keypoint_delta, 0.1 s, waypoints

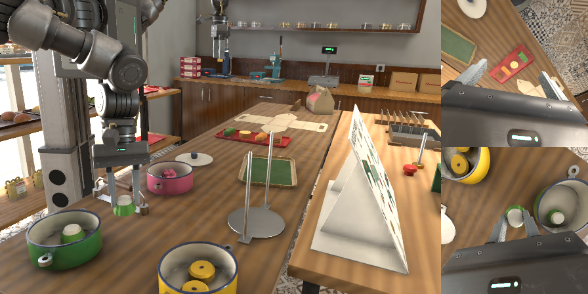R -190 326 613, 10 96 -27, -94 1 -33, 35. L -6 61 1407, 0 100 -1, -21 1 98, 110. Camera 436, 1 31 95, 100 -3 0

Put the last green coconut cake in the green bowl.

R417504460481500482484499508 L500500498502499504500501503
